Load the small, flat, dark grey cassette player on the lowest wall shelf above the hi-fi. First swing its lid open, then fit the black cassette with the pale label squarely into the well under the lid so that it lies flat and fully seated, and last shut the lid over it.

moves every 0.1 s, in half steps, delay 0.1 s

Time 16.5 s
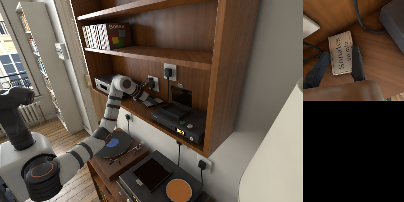C525 R499594440564568534547501412063e434612399

hold
hold
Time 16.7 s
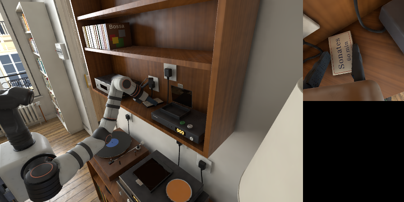C525 R499594440564568534547501412063e434612399

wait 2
R496498502
R497480500
R496456495500502497500
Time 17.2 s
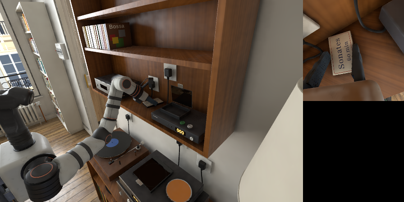C525 R499594440564568534547500412063e433612399

R494442468500512493500
R490440439501524488500
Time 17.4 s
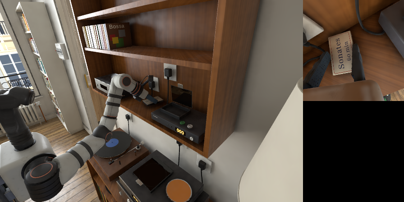C525 R499590440565568534546500411063e434608398

R489444413503534485500
R492446395505542484500
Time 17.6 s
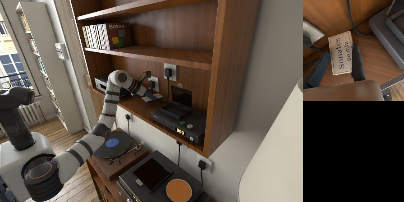C525 R498584433570565528539499408063e434606398

R500454384507546483500
R511458379510546483500
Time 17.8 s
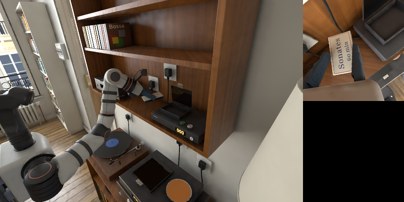C525 R498578422578560519525499403063e434606398

R529464382510546480500
R544468389509544477500
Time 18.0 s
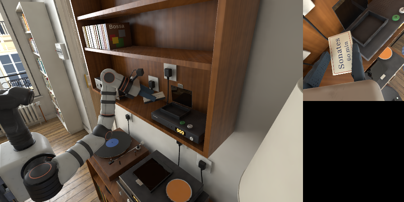C525 R499573409584554508508502400063e436607397

R557476405508546479500
R557488428509550481500
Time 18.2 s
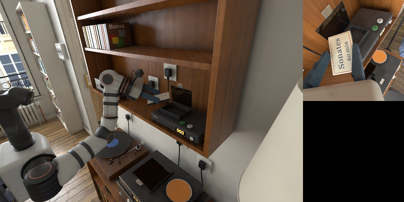C525 R504570397588547496492506401063e440608395

R528510478508554489500
R491526526508556496500
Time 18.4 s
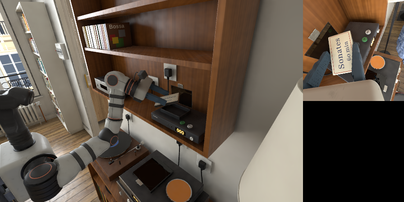C525 R511569389588543480473511404063e444608392

R466524550504552498500
R467516545502542497500
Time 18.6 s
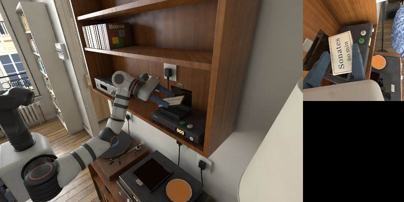C525 R511572391582543463453514413063e442607393

R494510522501532498500
R518508503501524498500
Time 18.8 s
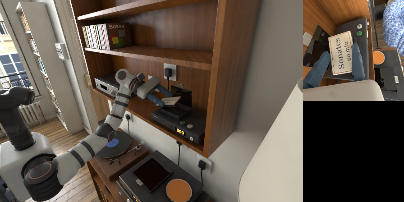C525 R507574396575542449439515422063e440604395

R524506495501516498500
R518504496500510500500
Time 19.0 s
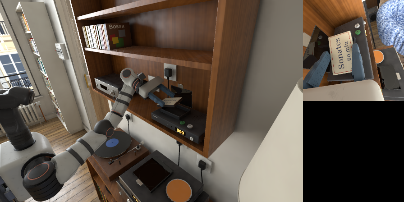C525 R509575397570542442432515429063e440598393

hold
hold
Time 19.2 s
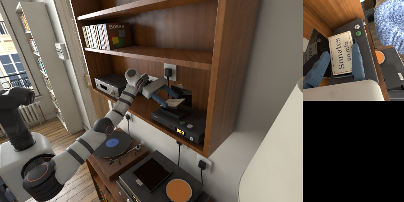C525 R512575396567542439428515432063e440594392

hold
hold
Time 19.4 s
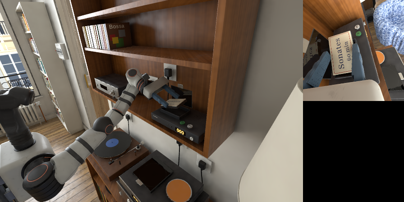C525 R512575396567542439428515432063e440594392

R504510501503500502500
R509520501506502502500
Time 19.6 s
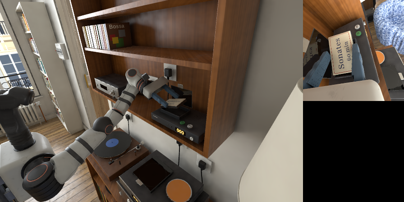C525 R512575397567542439428515432063e440594392

R503520502506502502500
R498520503
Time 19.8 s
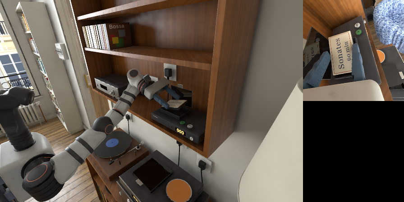C525 R513578397566544439428516433063e441593391

R495512504
R492506504
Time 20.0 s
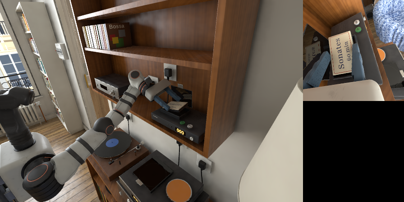C525 R513580397566545440428516433063e441595392

hold
R494500501500500500510
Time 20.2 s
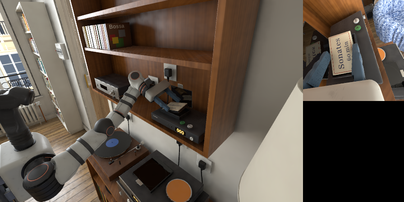C525 R513581397566545440428516433063e441596392

R497498500500500500504
hold
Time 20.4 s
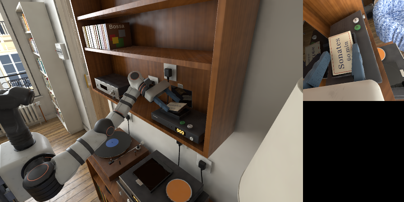C525 R513581398566545440428516433063e441596392

R496498499
R494500498500500500503
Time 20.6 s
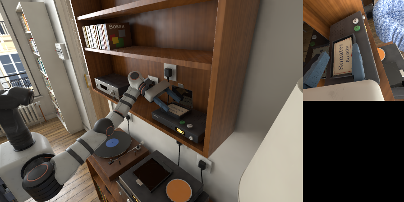C525 R513581397566545440428516433067e441596392

hold
R492498497
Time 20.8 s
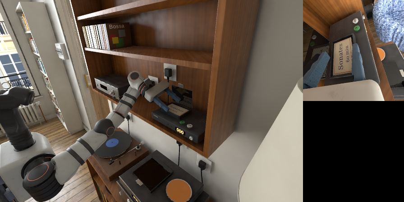C525 R513581397566545440428516433067e441597392

hold
R493498502
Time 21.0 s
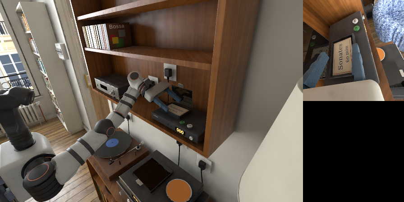C525 R512581397566545440428516433070e441597392

R479494515
R466492527500498500500
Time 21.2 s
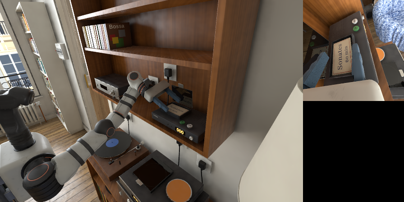C525 R512581397566545440428516433070e441597392

R464490528500490500500
R472490524499484502500
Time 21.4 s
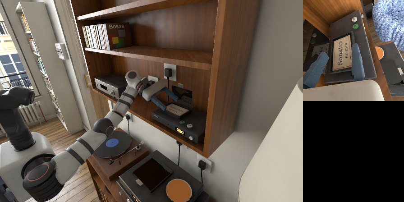C525 R509580400566545440428516433070e439597394

R485492514496474502500
R496494505496466502500
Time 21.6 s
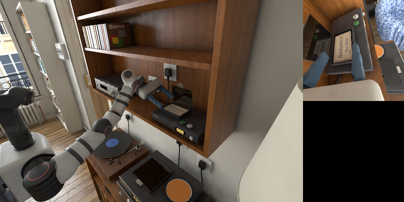C525 R506579403570545444432516428070e437599395

R499494502496462505500
R499492504496460505500
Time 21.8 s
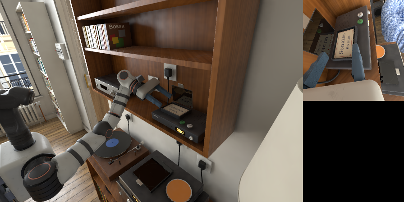C525 R506579404576545453442514420070e437604396

R501492506495462504500
R504494508496466502514
